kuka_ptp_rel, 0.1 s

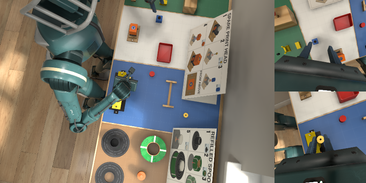R joints 2 28 -19 138 57 -100 145, 287 -100 92, 4 53 -85, 100 -8 -1, 24. L joints 76 84 -79 132 -100 70 20, 379 290 175, 31 -17 -94, -49 -87 -1, 54. Torso joints 372. Base. Camera 382 -445 1368, -3 22 -98, 99 16 1

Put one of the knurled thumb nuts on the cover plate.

R: PTP_REL {A1 0.06, A2 -0.04, A3 -0.05, A4 -0.05, A5 -0.03, A6 -0.03, A7 0.02}
R: GRIP(15.9)
L: PTP_REL {A1 -0.02, A2 -0.01, A3 -0.02, A4 -0.08, A5 0.02, A6 -0.04, A7 -0.07}
SET_base({forward -1.2, left -6.2, turn_left 0.00})
